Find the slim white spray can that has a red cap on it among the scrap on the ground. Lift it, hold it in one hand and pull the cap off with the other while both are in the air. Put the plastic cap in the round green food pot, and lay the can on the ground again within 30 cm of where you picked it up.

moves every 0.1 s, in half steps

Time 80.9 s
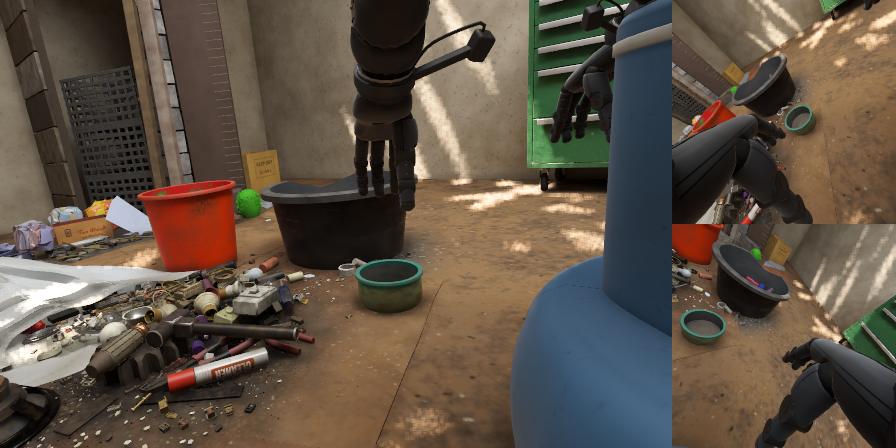C514 R599515411500600500493500600096t517487622i529606624m506607625r482607621e670459348 L517524376500600500508500400096t517513622i529394623m506393625r482393621e521425295

R500498500 L500498500
Lt507496501i500497499m500499500
Lt537474501i501488494m500491498r500496499
Lt558444488i503473483m500475493r499487495
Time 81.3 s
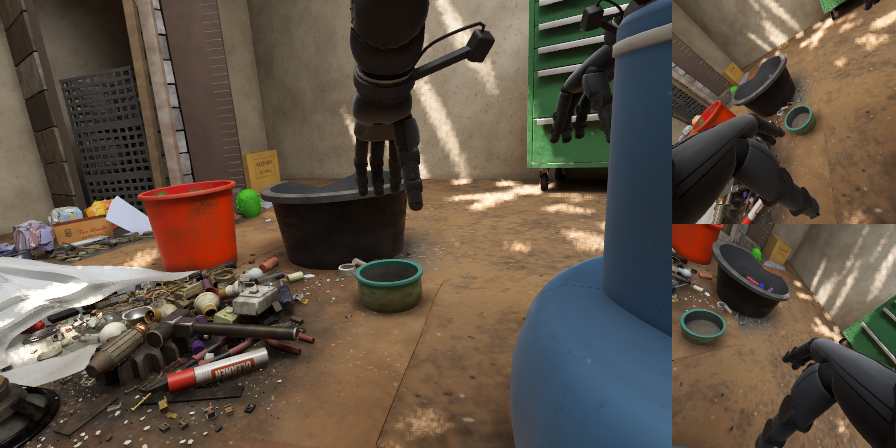C514 R599515411500600500493500600096t517487622i529606624m506607625r482607621e669459348 L517524377500600500508500400096t539500624i530388621m506388624r482391621e521425295

Lt552418468i504468476m500467487r497473485
Lt513411453i503476481m500470484r497470480
Lt484434462m500478484
Li501494494m500488489r499489490
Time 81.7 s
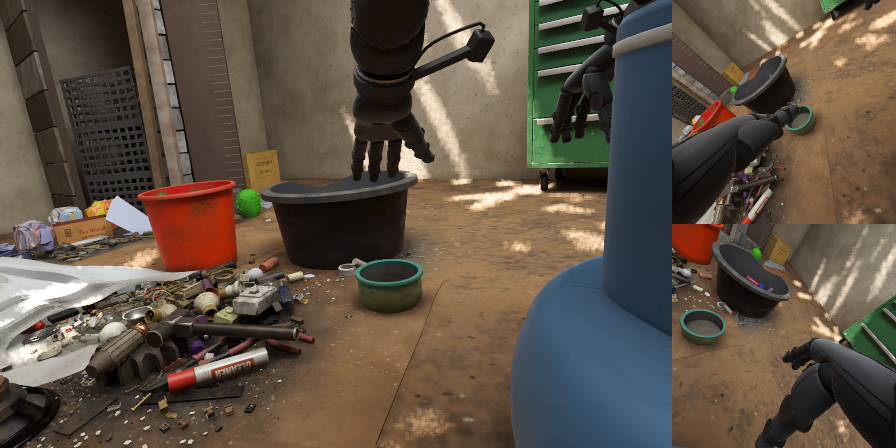C514 R599515411500600500493500600096t517487622i529606624m506607625r482607621e669459348 L517524377500600500508500400031t569404577i533363603m506351605r479359601e521425295

Li501494493m500494494r499495495
Lt493496498
R507496509494510509500 L475510502491498507500m500499499
R516492525484528522500 L436530507477496514500i500500499
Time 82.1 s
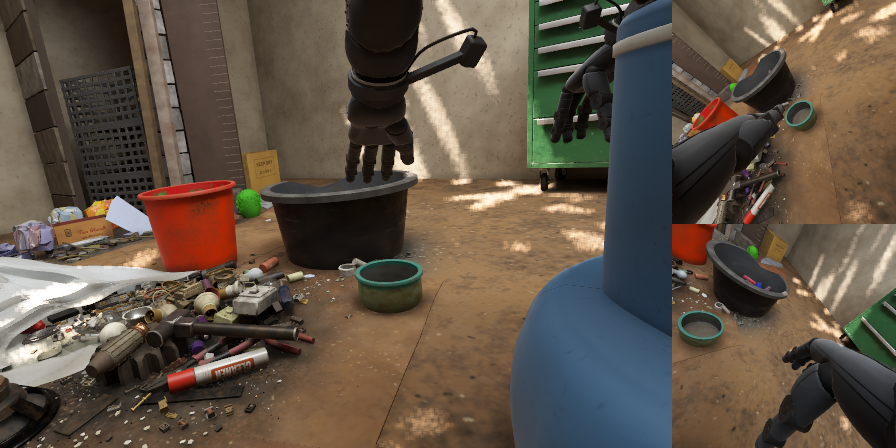C514 R600514413495600496499503600096t517487622i529606624m506607625r482607621e670459348 L513527377497600494509495401027t558397574i533360600m506347602r478356597e521426296

R521490534477538531500e507504517 L411542511468496519500
R520490536476540533500e527510543 L405544512466496521500
R522490538476540533500e539510557 L407544513466496523500i501496495
R522490536476540533500e545506560 L407546513466496523500
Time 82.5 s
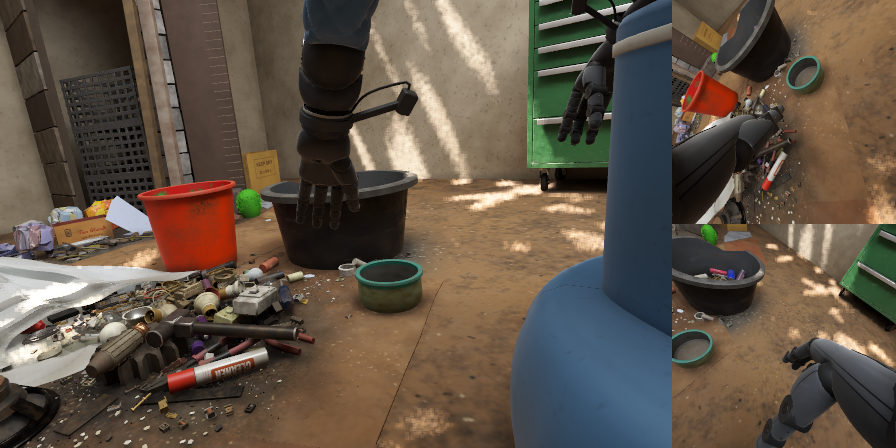C514 R603512421467593484526525593096t517487622i529606623m506607625r482607621e674461355 L491537379482593468515471406026t558397574i533361601m506347602r478356597e516437308

R523492534477540531500e547502559 L407546511466496523500
R521492534477538531500e536500541 L407546511466496523500
R521492534476538533500e516498515 L409546511468496521500
R521492534476540533500e504500501 L411548511468496521500
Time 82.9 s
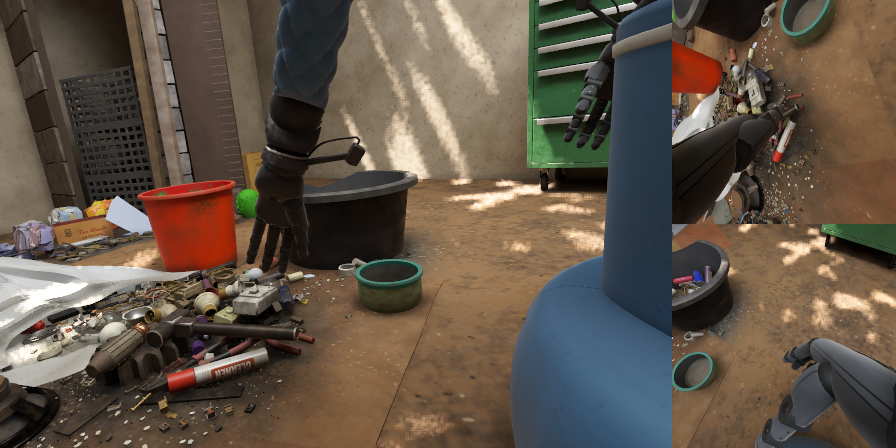C514 R607511429441579482543550576096t517487622i529606623m506607625r482607621e682461363 L469548380470578445524450417027t558397574i533360600m506347602r478356597e510448328

R521492532474540532500e499500496 L434548509477498516500
R521494532476540533500e500500500 L471548505490500509500
R521494532477540531500e511498508 L494534501
R521494532477538531500e512498512 L502514500
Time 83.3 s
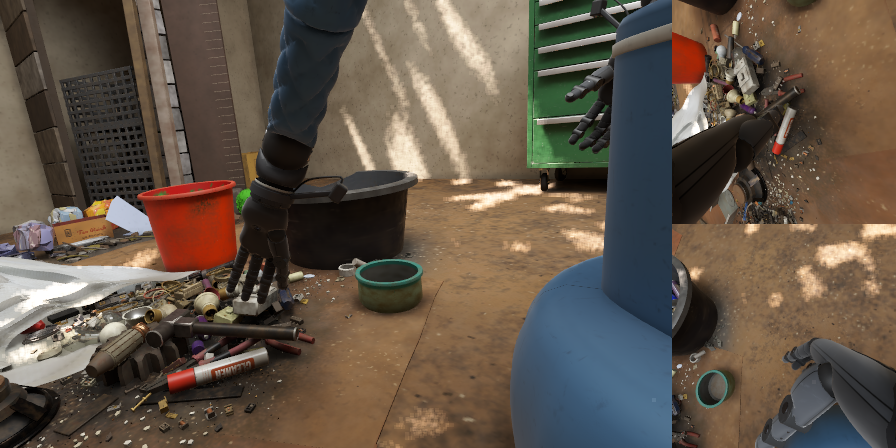C514 R610509436419558490547573549096t517487622i529606623m506607625r482607621e683461363 L462557381467571438528445421027t558397574i533360600m506347602r478356597e509453344

R519492532476538533500e503500505
R519494530477540531500e492502497 L502498498500500500500
R515496521484530522500
R507496509494512511500 L502496500
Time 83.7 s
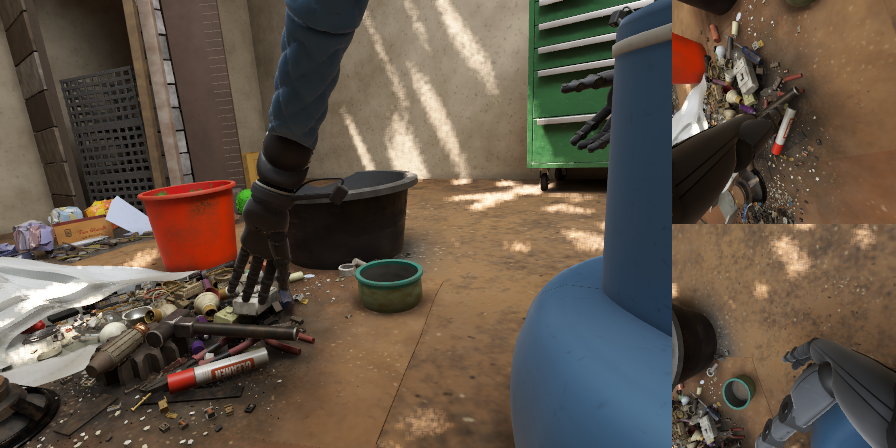C514 R613508442409541504540588527096t517487622i529606623m506607625r482607621e682461363 L463557381467571438528445421027t558397574i533360600m506347602r478356597e509453344

hold
hold
R500498498500500498500
hold
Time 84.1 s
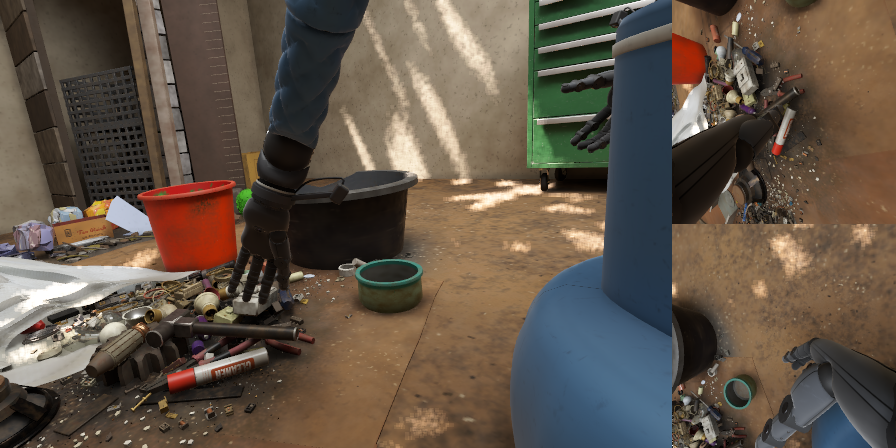C514 R613508442409541504540588526096t517487622i529606623m506607625r482607621e682461363 L463557381467571438528445421027t558397574i533360600m506347602r478356597e510453344

hold
L500494500
hold
hold
Li500500499
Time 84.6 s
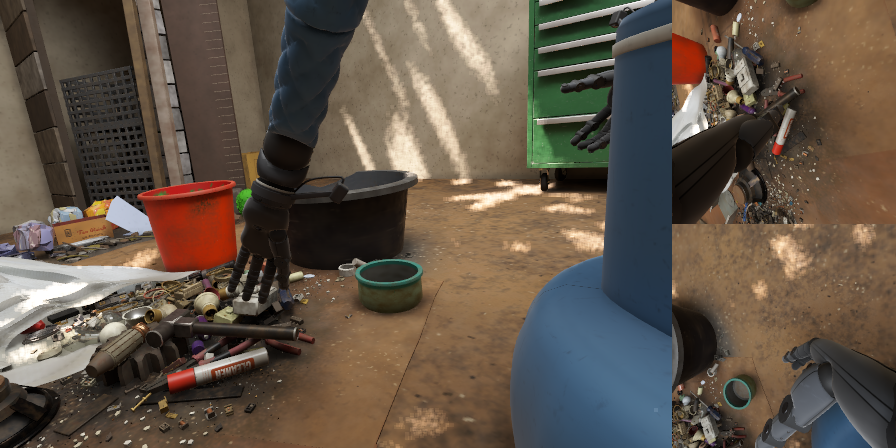C514 R613508442409541504541587526096t517487622i529606623m506607625r482607621e682461363 L463557381467571438528445421027t558397574i533360600m506347602r478356597e509453344

R500504498e483508495 L500502498
R500520498e458522485 L501516494e497518504
R500534498498500500500e446536481 L501532494498500500500i501496495e497530504
R500534500e444540482 L500534498e499536504
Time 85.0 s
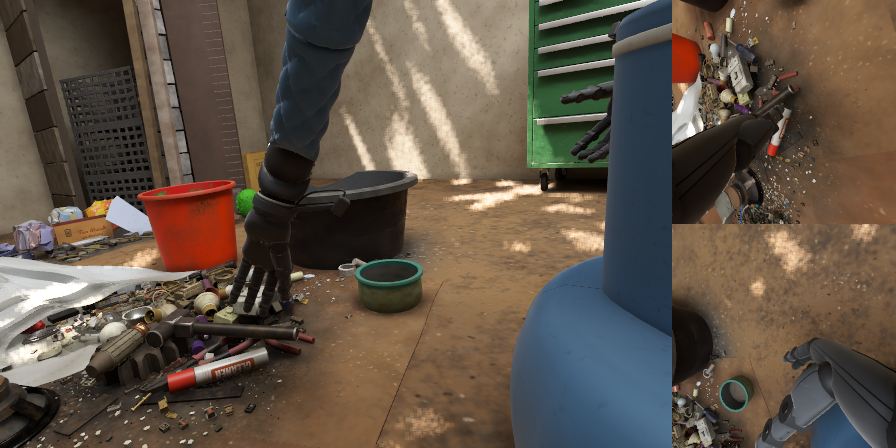C514 R613514442409541504541588525096t517487622i529606623m506607625r482607621e675465360 L463563380467571437528444422026t558397574i533361602m506347602r478356597e509457344

R500524500e448530483 L501526504502500500500e499530504
R500508502502500500500e451514488 L501510504e500514502
R500498500e469502493 L499498504
R500496500502500500500
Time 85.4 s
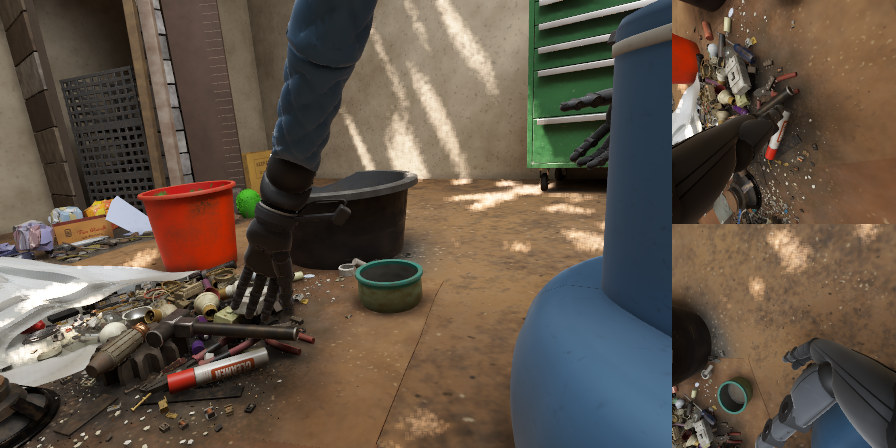C514 R613516442409541504541588526096t517487622i529606623m506607625r482607621e665469357 L463565381467571438528445421027t558397574i533360601m506347602r478356597e509461344

hold
hold
L503522507
L504546513500500498500
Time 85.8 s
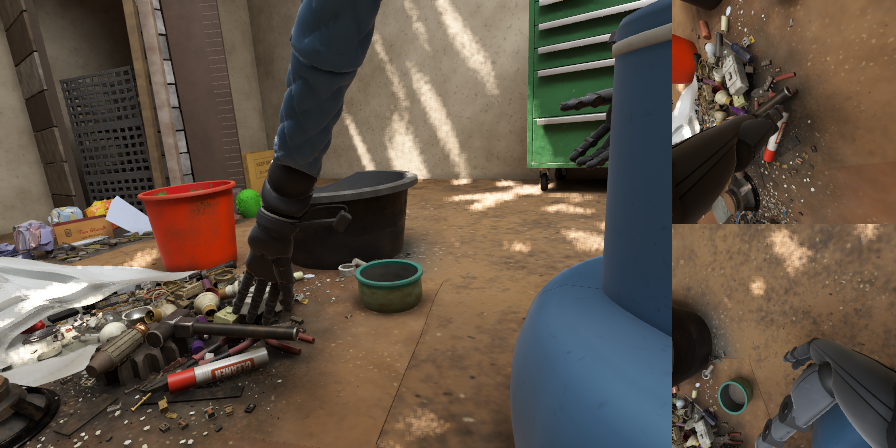C514 R613516442409541504540587527096t517487622i529606623m506607625r482607621e665469356 L463569382467571438528445421027t558397574i533360601m506347602r478356597e509461347

L503552517
L499548516500500498500
L502536511
L502520502
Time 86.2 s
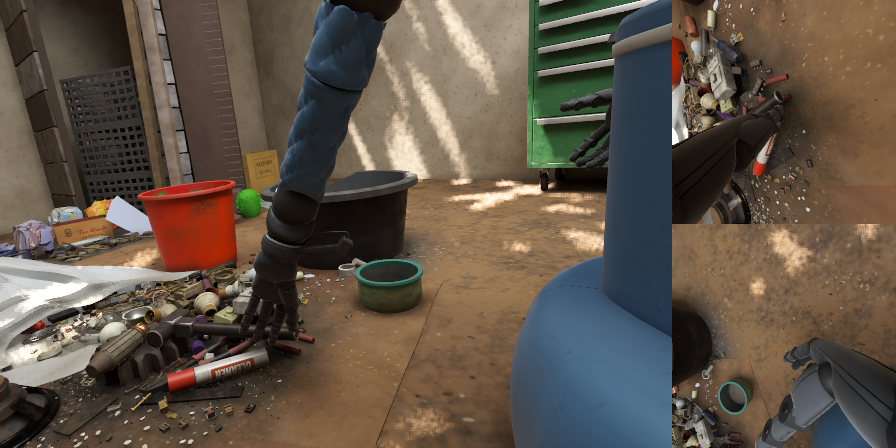C514 R613516443409541504541587527096t517487622i529606623m506607625r482607621e665469357 L463579384468571438527444422027t558397574i533360600m506347602r478356597e511464365

L501512496500500500500
L500508498
L502502500
hold
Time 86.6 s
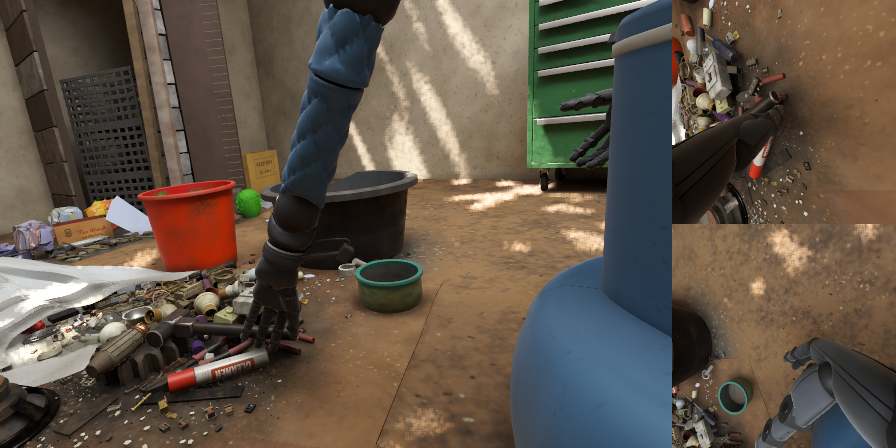C514 R613516443409541504541587527096t517487622i529606623m506607625r482607621e665469356 L463581384468571438527444422027t558397574i533360600m506347602r478356597e511463375

hold
hold
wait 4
L500496498
Le499490544
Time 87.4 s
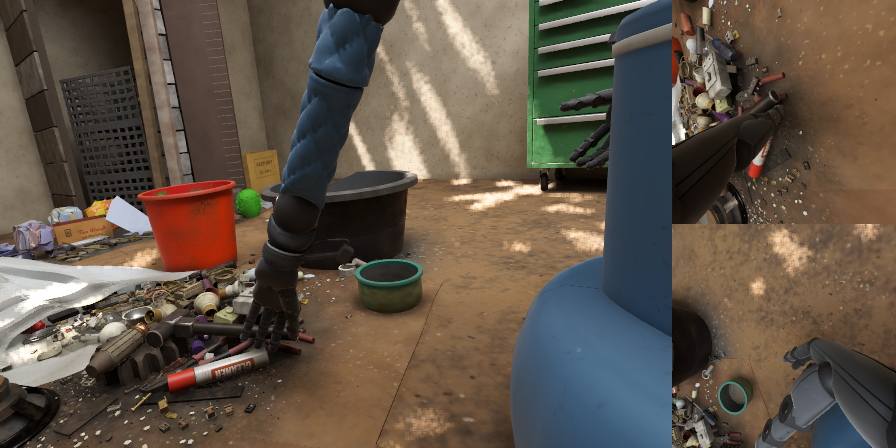C514 R613516442409541504540587527096t517487622i529606623m506607625r482607621e665469356 L463581384468571438527444422027t558397574i533360600m506347602r478356597e511463377

L502494500
L504494501
hold
hold
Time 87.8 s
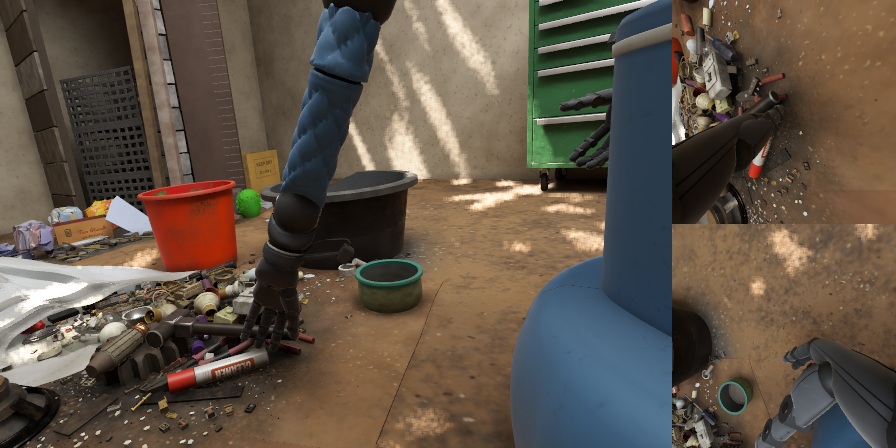C514 R613516443409541504540587527096t517487622i529606623m506607625r482607621e665469356 L463581384468572438527444422027t558397574i533360600m506347602r478356597e511462383

Le502506478
Le501508468
hold
hold
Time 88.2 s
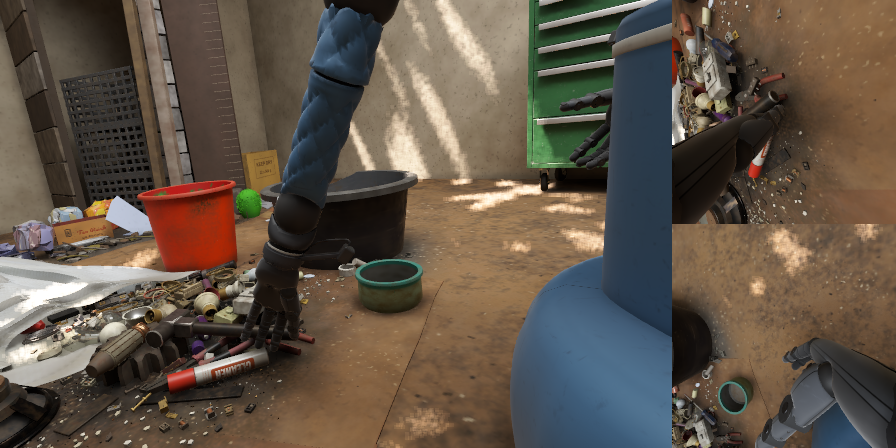C514 R613516442409541504540587527096t517487622i529606623m506607625r482607621e665469356 L463581384468571438527444422027t558397574i533360600m506347602r478356597e511463379

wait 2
L500496498
L503496496
Le501498508
hold
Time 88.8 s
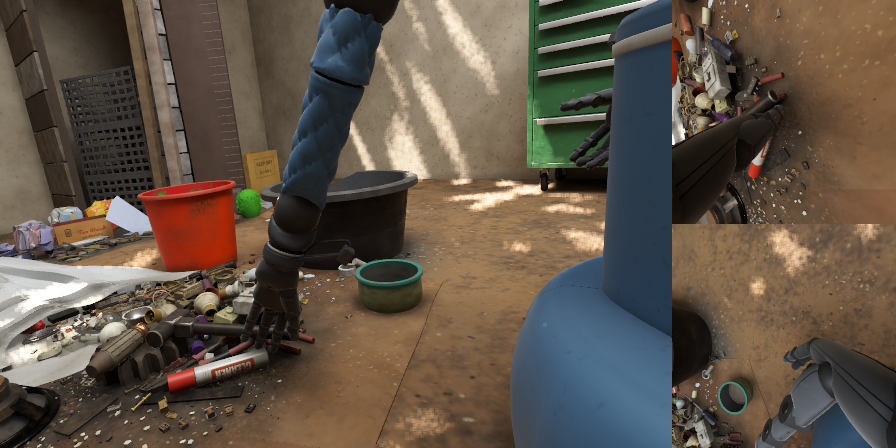C514 R613516443409541504540587527096t517487622i529606623m506607625r482607621e665469356 L463582384468572438527444422027t558397574i533360600m506347601r478356597e511463379

hold
hold
hold
hold
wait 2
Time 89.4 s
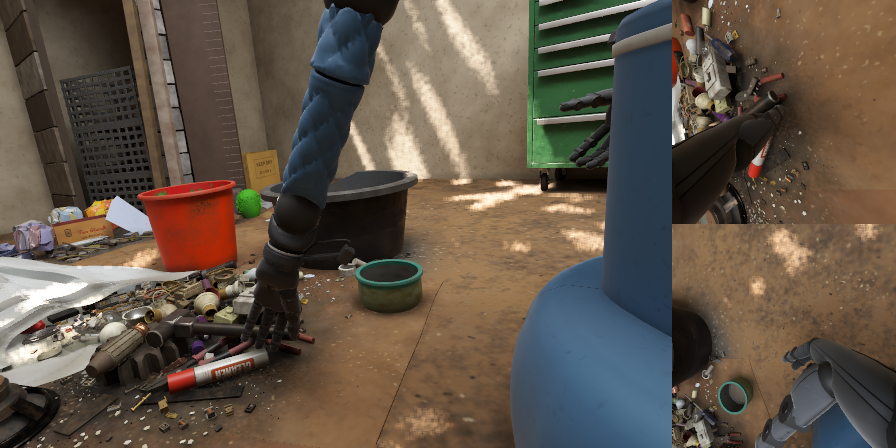C514 R613516443409541504540587527096t517487622i529606623m506607625r482607621e665469356 L464582384468572438527444422027t558397574i533360600m506347601r478356597e511462380

L503496496e499502492
L503496492498500500500e503508472
L506494491e505510460
L508494489498500498500e505508460
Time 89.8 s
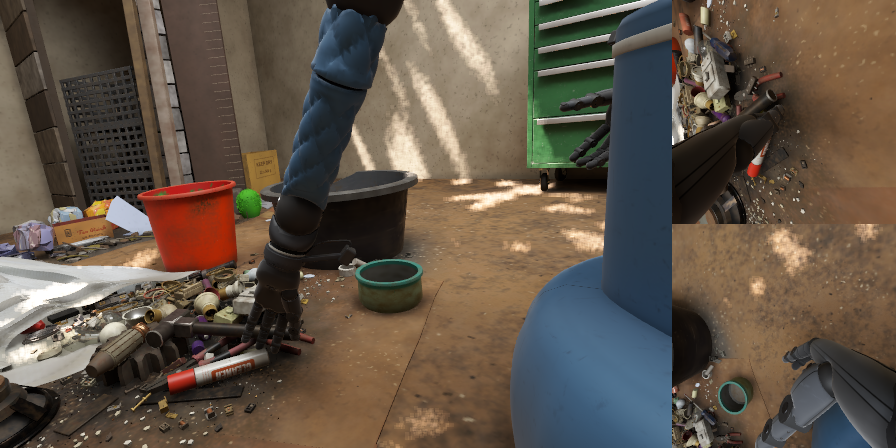C514 R613516442409541504540587527096t517487622i529606623m506607625r482607621e665469356 L464581383468571437527443422027t558397574i533360600m506346600r478356597e512464374

L508494487e503506468
L508494487
L510494489498500500500
L508494489
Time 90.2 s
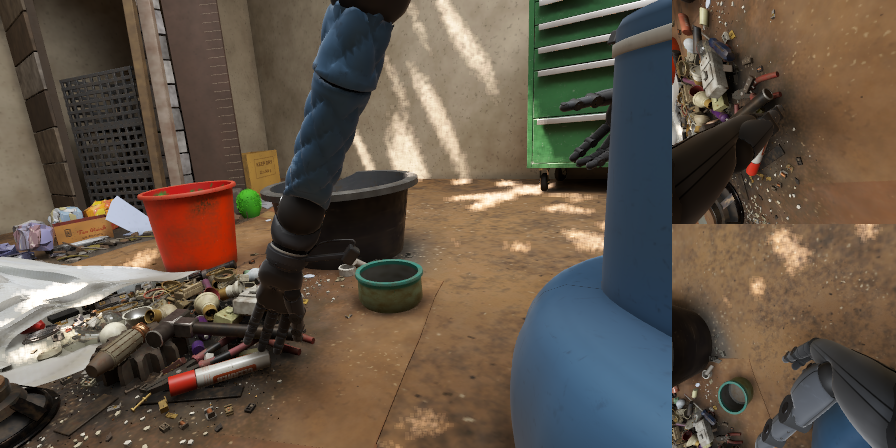C514 R613516442409541504540587527096t517487622i529606623m506607625r482607621e665469356 L466581380469571437527443422027t558397574i533360600m506347601r478356597e513465366

L508494489496498497500m500501501
L506496491i500500499
L506496491
Lm500502502
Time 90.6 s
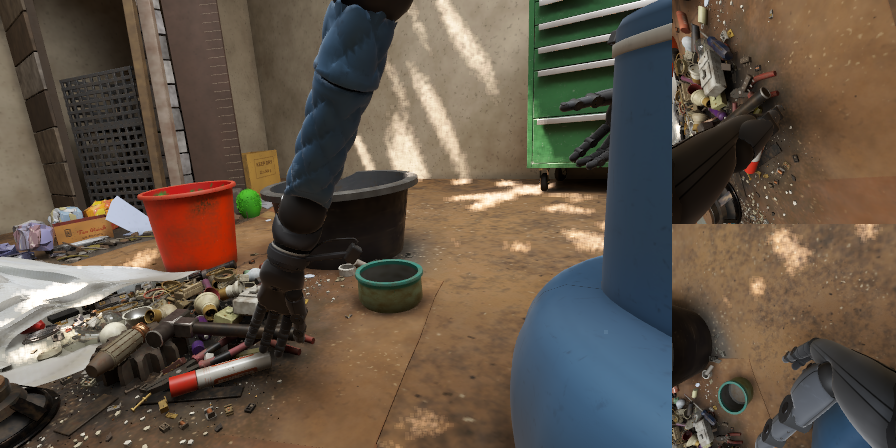C514 R613516442409541504540587527096t517487622i529606623m506607625r482607621e665469357 L467580379470571436527442423026t558397574i533362602m506346600r478356597e513465363

Li501496495
Lm500502503
hold
L503498496
L505498495m500502502
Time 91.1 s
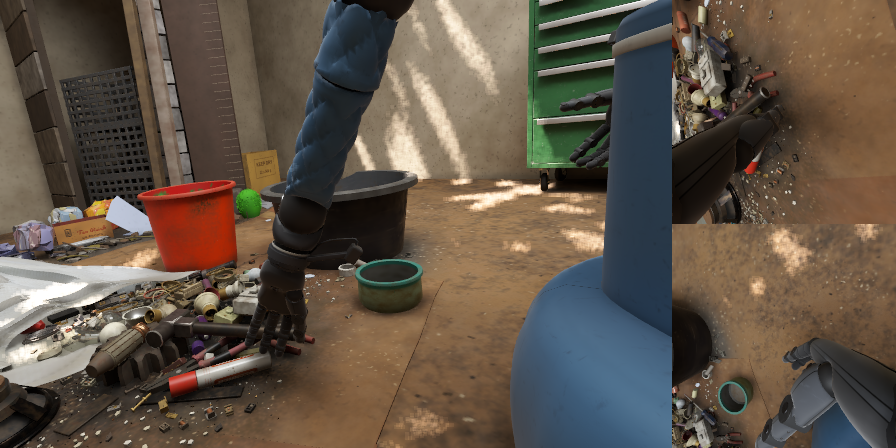C514 R613516443409541504540587527096t517487622i529606623m506607625r482607621e665469357 L467581378470571437527443423027t558397574i533360601m506346601r478356597e513465362

L506498491
L508498489496500499500m500502502
L508498489
L510500489494500497500
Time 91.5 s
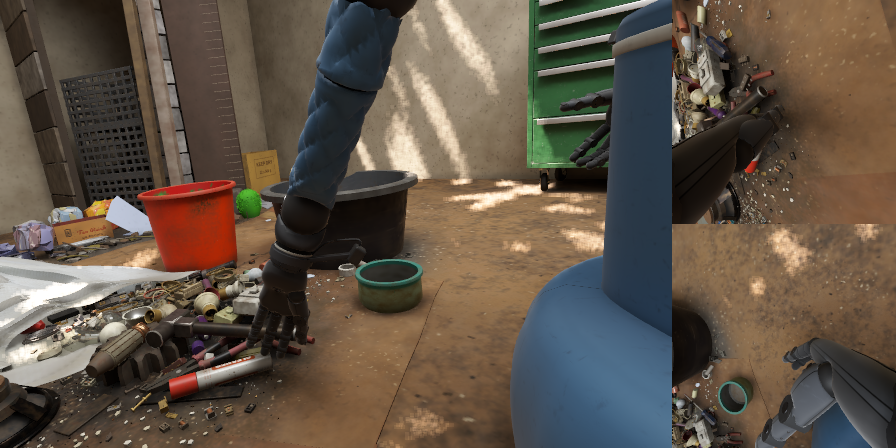C514 R613516442409541504540587527096t517487622i529606623m506607625r482607621e665469357 L468580377470571436527443423027t558397574i533360601m506347602r478356597e514465360

L510500489
R500498498 L510502489
L510502488494500497500
L512504490
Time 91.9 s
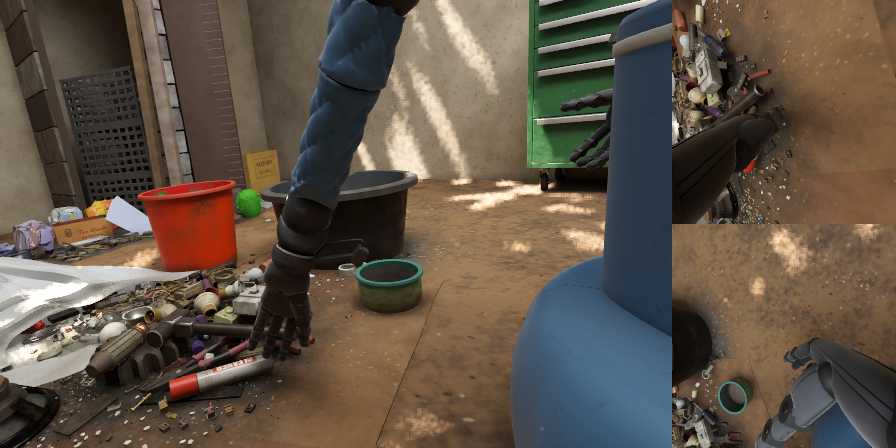C514 R613516442409541504540588527096t517487622i529606623m506607625r482607621e665469356 L469580375471571436528442423027t558397574i533360600m506347602r478356597e515465358

L512504490m500501501
L510502491
L503494496m500499499
L500488498m500499498
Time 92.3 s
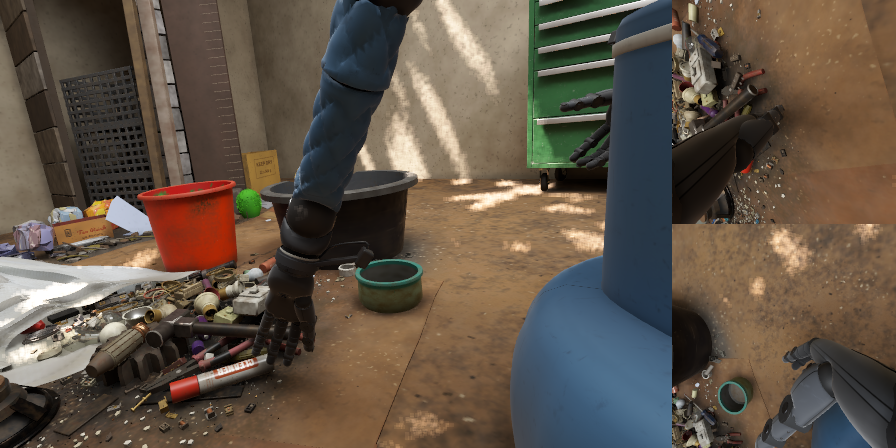C514 R613516442409541504540587527096t517487622i529606623m506607625r482607621e665469356 L471581373471570435527440424026t558397574i533360600m506348603r478356597e515466357

L501486496
L501486496m500499499
L500486500
L500486500
